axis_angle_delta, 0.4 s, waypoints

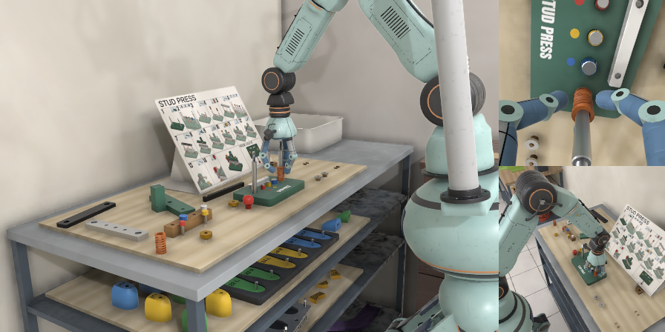R 428 -19 70, -1 0 -100, 94 -35 -1, 33, tips 0 -24 147, 22 12 146, -21 12 147. Base. Camera -271 1203 441, 53 -81 -25, -84 -55 -3

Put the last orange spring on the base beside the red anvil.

position: 0.0 0.0 2.4; thumb: 0.0 -0.1 0.0; middle: 0.0 0.0 0.0
